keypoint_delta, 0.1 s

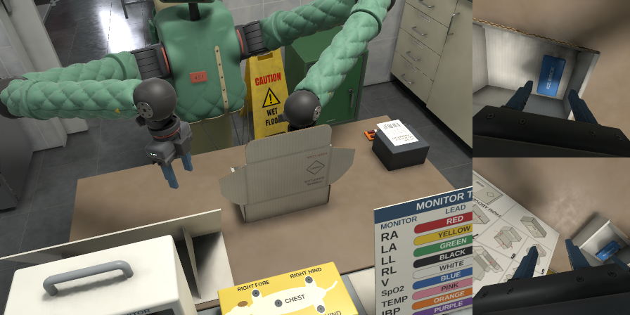R -186 619 643, 8 100 -6, 44 2 90, 55. L 117 744 763, 0 100 -1, 97 0 24, 70. Base. Camera 832, -6 67 74, 100 8 0

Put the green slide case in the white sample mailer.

R500500500 L537474513500499500500499500 B500500500
